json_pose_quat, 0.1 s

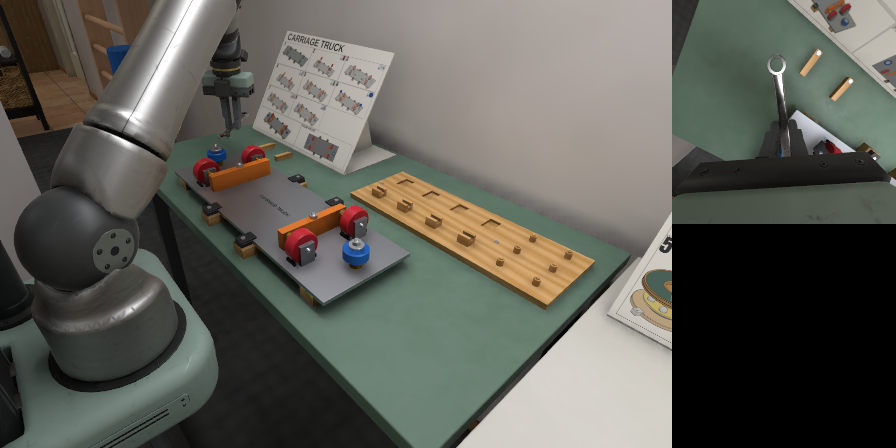R 447 465 71, 0 0 -100, 67 -74 0, 13. Base. Camera 27 -465 423, 53 65 -55, 78 -62 1
{"arm": {"position": [0.447, 0.465, 0.071], "rotation": [0.002, -0.932, -0.362, 0.001], "gripper": 0.013}, "base": [0.000, 0.000, 0.000]}

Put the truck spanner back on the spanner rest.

{"arm": {"position": [0.459, 0.460, 0.067], "rotation": [0.001, -0.899, -0.437, 0.001], "gripper": 0.007}}
